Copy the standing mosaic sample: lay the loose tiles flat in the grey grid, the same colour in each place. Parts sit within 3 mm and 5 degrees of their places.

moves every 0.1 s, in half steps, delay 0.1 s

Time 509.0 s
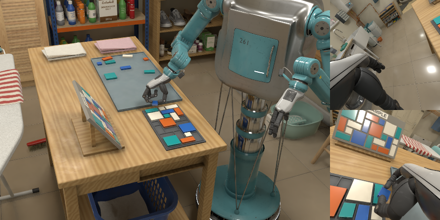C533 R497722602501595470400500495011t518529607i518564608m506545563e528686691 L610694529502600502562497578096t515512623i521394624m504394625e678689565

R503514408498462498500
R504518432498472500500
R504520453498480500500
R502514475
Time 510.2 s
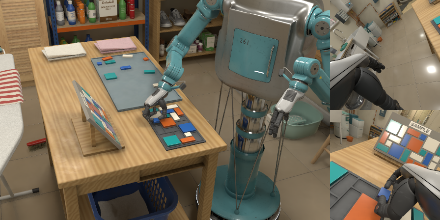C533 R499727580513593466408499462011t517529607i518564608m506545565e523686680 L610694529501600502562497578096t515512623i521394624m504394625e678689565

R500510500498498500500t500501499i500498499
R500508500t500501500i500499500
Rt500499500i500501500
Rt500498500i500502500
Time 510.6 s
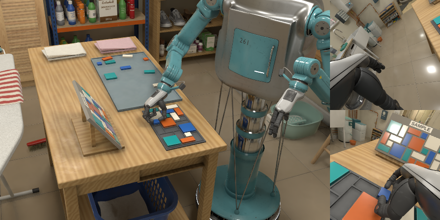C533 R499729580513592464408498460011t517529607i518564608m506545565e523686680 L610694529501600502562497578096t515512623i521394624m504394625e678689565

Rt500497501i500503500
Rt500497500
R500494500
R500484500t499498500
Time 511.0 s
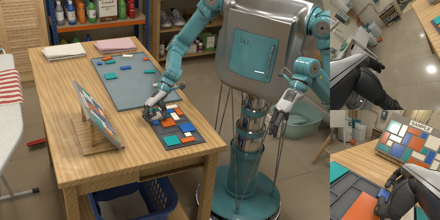C533 R499729580513592464408498460015t518526607i518567608m506545565e523686680 L610694529501600502562497578096t515512623i521394624m504394625e678689565

R499476508t499497500i499504500m500499503
R501474526m500499505
R502476555500502500500m500500506
R501480585500504500500m500500505e491466583
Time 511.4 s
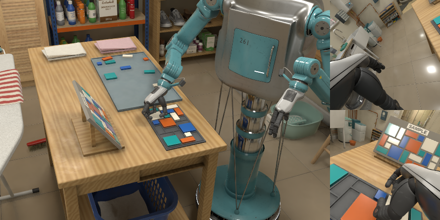C533 R499725582513592464408498461019t517523607i517570608m506544568e522685683 L610694529501600502562497578096t515512623i521394624m504394625e678689565

R501486608500506500500m500500504
R500490622500510498500
R501492628502514498500
R503494630502520500500
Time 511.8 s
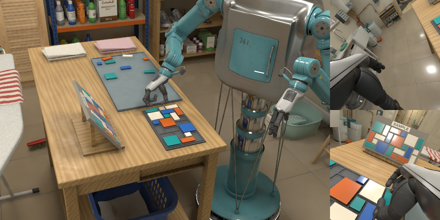C533 R499722604512592463406498465020t517523607i517571608m506544573e522675704 L609694529501600502562497578096t515512623i521394624m504394625e678689565

R503500628502528500500
R503504628502536500500e562446582
R504506621504546499500e577466567
R504508611504554499500
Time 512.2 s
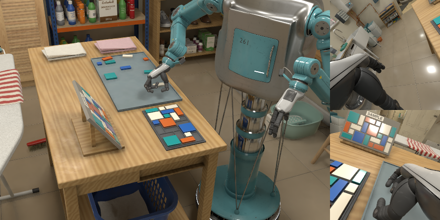C533 R499721631506592462401499483020t517523607i517571608m506544574e530661724 L610694529501600502562497578096t515512623i521394624m504394625e678689565

R503510593504558497500
R502510577504558497500
R503510560504560499500e569540489
R502510546504560499500
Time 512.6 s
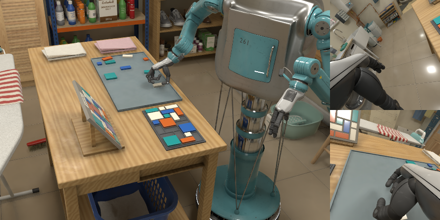C533 R500722651493593464403501523020t517523607i517571608m506544574e549662731 L610694529501600502562497578096t515512623i521394624m504394625e678689565

R502510534504558497500
R503510528504558497500
R504510520504558497500e530566442
R503510514504558497500e518564434
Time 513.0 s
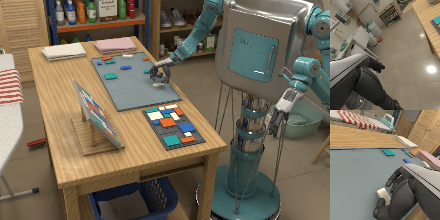C533 R500724659480594472421501561020t517523607i517571608m506544574e560673724 L610694529502600502562497578096t515512623i521394624m504394625e678689565

R501508508504554497500e512558431
R501506504504548497500e508548433
R500506502504538499500
R500504500502528500500e518534444
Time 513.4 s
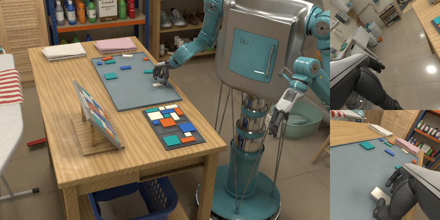C533 R500726662473595484450501587020t517523607i517571608m506544574e563685710 L610693529501600502562497578096t515512623i521394624m504394625e678689565

R502502500502518500500
R502502500
R500500500500502500500
hold
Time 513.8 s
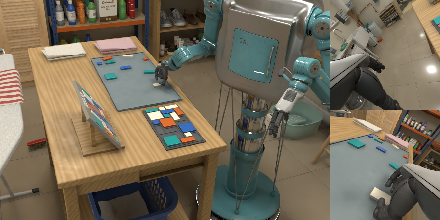C533 R500726662471595489463500593020t517523607i517571608m506544574e565690702 L610694529502600502562497578096t515512623i521394624m504394625e678689564

R500500500
R500504498
R500518500
R500528500t500503500i500497500
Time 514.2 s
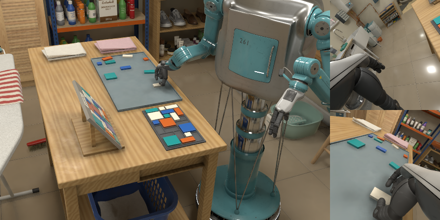C533 R500726662471595489463500593020t517523607i517571608m506544574e566690702 L610694529501600502562497578096t515512623i521394624m504394625e678689564

R500522502t501505500i501495500
R500510500i501495500
Ri501495500
Rt500502500i500495500
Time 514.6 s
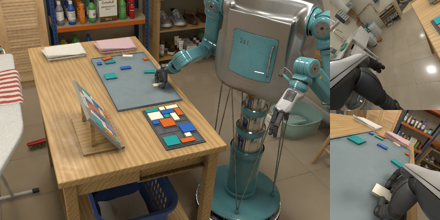C533 R500731662471595489463500593013t517527607i518566608m506544574e567690702 L610694529502600502562497578096t515512623i521394624m504394625e678689565

R498500500t500500499i500497500
Ri500498499
Rt500502498i501496497m500500497
R500498500t500505498i501495497
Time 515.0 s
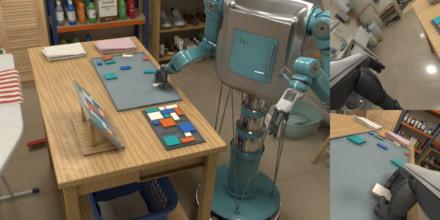C533 R500731662471595489463500593012t517527606i518564608m506544574e567690702 L610694529502600502562497578096t515512623i521394624m504394625e678689565

R500484500m500500497
R500472498500498500500t500506498i501493498m500500497
R495470483500494500500m500500497
R490476465500488500500m500500497e491512473
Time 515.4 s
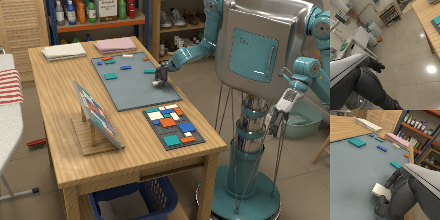C533 R499727662471595488462500593011t517528607i518564608m506544569e566690702 L610694529501600502562497578096t515512623i521394624m504394625e678689565

R483480438500478500500m500500497e486518458
R477484417500468500500
R475486399500462500500m500500497
R478488390500458500500e460516446
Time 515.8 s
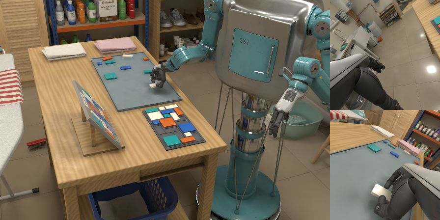C533 R496723647474595483446500584010t517528607i518564608m506544566e562693695 L610694529501600502562497578096t515512623i521394624m504394625e678689565

R485490387500456500500e473516442
R491492386498454500500m500501498e474512446
R500494386498452500500
R506496387498452500500
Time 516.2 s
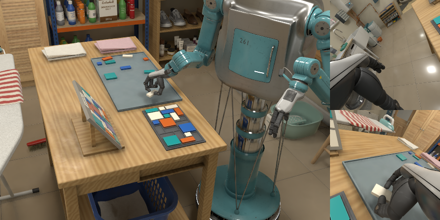C533 R493721623481595476422500563011t517528607i518564608m506545563e554696683 L610694529502600502562497578096t515512623i521394624m504394625e678689565

R512498390500452500500
R521500390500452498500
R529502393498450498500e473496462
R537504394498450500500e466494468
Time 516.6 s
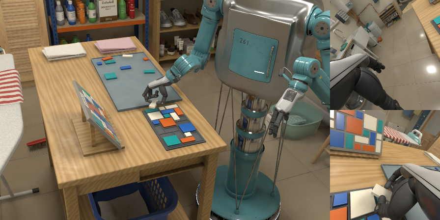C533 R497721599490595472405500532011t517528607i518564608m506545562e548697673 L610694529502600502562497578096t515512623i521394624m504394625e678689565

R547506400498452500500e468492469
R553508403498452498500
R560510406498452498500
R567512410498452498500e481492463
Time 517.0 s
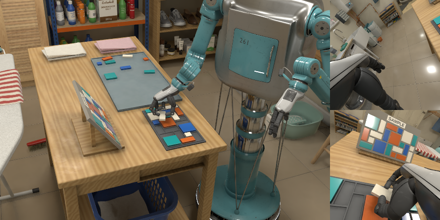C533 R507722578500595470400499497011t517528607i518564608m506545562e542695665 L610694529502600502562497578096t515512623i521394624m504394625e678689565

R565514423500458498500e470488469
R558516439500464498500e479490473
R545518457500474498500
R531518472498484498500
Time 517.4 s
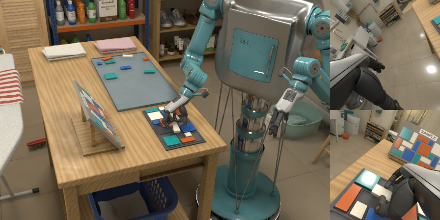C533 R520725563509595471405500469011t517528607i518564608m506545562e538694657 L609694529502600502562497578096t515512623i521394624m504394625e678689565

R518512487498492498500
hold
R500502500
hold
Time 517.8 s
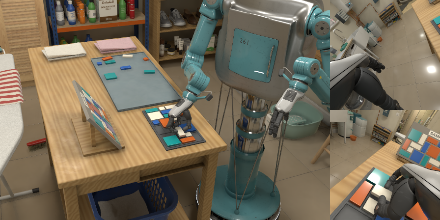C533 R523727560511595471407500464011t517528607i518564608m506545562e539694656 L610694529502600502562497578096t515512623i521394624m504394625e678689565

hold
R498502502498500500500
R498506502494500499500
R498508502
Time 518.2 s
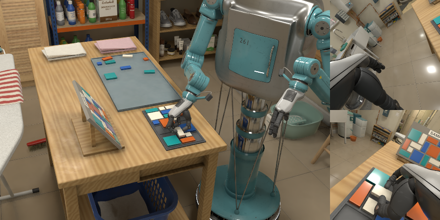C533 R523727560511595470407500464011t517528607i518564608m506545562e539694656 L610694529502600502562497578096t515512623i521394624m504394625e678689565

R500510500498500500500t500504498i501494497
R500508500t500501499i500498499
R502506500t500499500i500501500
Rt500498500
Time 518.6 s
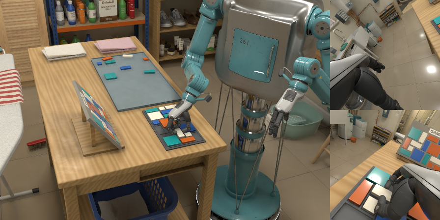C533 R523729560511594468407499464011t517528607i518564608m506545562e540694658 L610694529502600502562497578096t515512623i521394624m504394625e678689565

Rt500497500i500502500
Ri500503500m500499502
R500498500t500500499m500499506
R500488500t500501500
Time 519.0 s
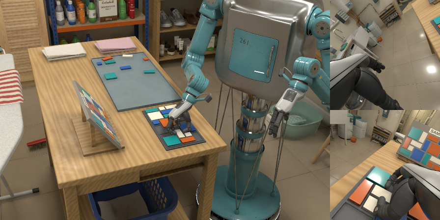C533 R523729560511594468407499464015t517526607i518567608m506544564e540694658 L610694529502600502562497578096t515512623i521394624m504394625e678689565

R499478504t499498500i499503500m500500506
R495476517500506500500t499497500i499504499m500500506
R491480538500514500500
R485484564500524500500m500500503
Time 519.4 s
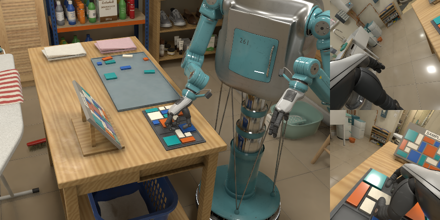C533 R522725563510594468406499467018t517524606i517570608m506544572e539694658 L610694529501600502562497578096t515512623i521394624m504394625e678689565

R479486587502534500500e510508555
R474490604502540500500
R472492611502542500500
R472494615502544500500
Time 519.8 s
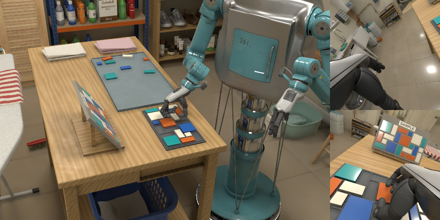C533 R517722582503594466400499491019t517523606i517571607m506544574e542696670 L610694529501600502562497578096t515512623i521394624m504394625e678689565

R473494617502544500500
R473496617502544500500e521490571
R471498617502546500500e520486567
R471498617502546500500e524484565
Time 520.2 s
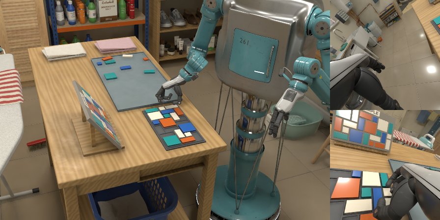C533 R510721609492594468404500526019t517523606i517571607m506544574e548694689 L610693529501600502562497578096t515512623i521394624m504394625e678689565

R473498617502546500500e528484562
R470500615502544500500e529482560
R470502615502544500500e530480555
R471502617502546500500e530476551
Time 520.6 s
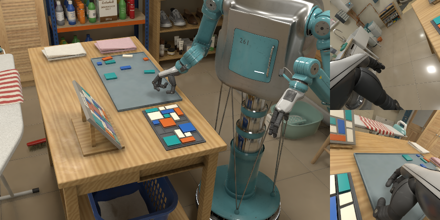C533 R505721631484595472415501552019t517523606i517571607m506544574e553691699 L610694529501600502562497578096t515512623i521394624m504394625e678689565

R473502617502546500500e531476547
R472502615502544502500e532478541
R470504615502544500500e531480535
R470506615502544500500e529480527
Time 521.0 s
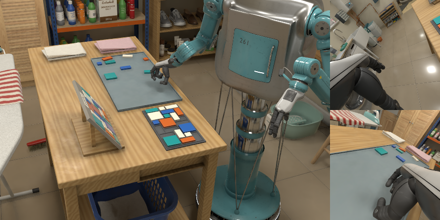C533 R498721655476595479436501577019t517523606i517571607m506544574e559686709 L610694529501600502562497578096t515512623i521394624m504394625e678689565

R470508615502546500500e526484522
R472508613502546500500e521488514
R472510611502544500500e516492509
R474510600502538500500e511494506
